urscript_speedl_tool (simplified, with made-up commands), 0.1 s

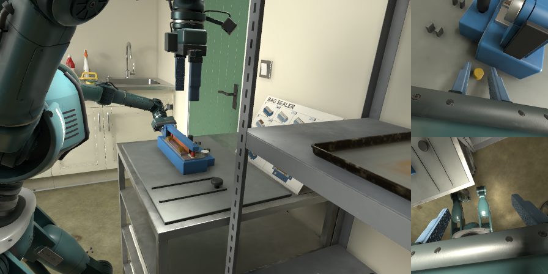R -36 98 611, 0 100 0, 31 0 -95, 110. L -136 449 1291, 49 64 -59, -77 0 -64, 31. Base. Camera 481, 2 31 95, 100 -5 0

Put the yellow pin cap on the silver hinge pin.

right: speedl(in_tool([0.000, 0.000, 0.000, 0.00, 0.00, 0.00]), a=5)
right: rq_move(0)
left: speedl(in_tool([0.000, 0.000, 0.000, 0.00, 0.00, 0.00]), a=5)
left: rq_move(250)
set_base([0.000, 0.000, 0.00])
